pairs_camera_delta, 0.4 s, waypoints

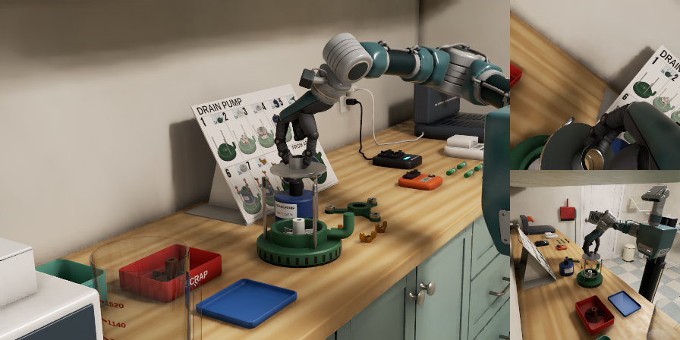R 84 -25 1401, 3 97 24, -77 -13 62, 27, tips 15 26 124, 24 67 126, 7 69 125, -10 43 56, -22 42 51. Camera 523, -3 -97 -25

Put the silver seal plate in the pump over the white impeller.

position x=+1 y=+63 z=+16 grip=-15 thumb thumb_x=+3 thumb_y=+24 thumb_z=-8 index index_x=-2 index_y=-11 index_z=-3 middle middle_x=-1 middle_y=-11 middle_z=-3 ring ring_x=+0 ring_y=+0 ring_z=+0 little little_x=+0 little_y=+0 little_z=+0
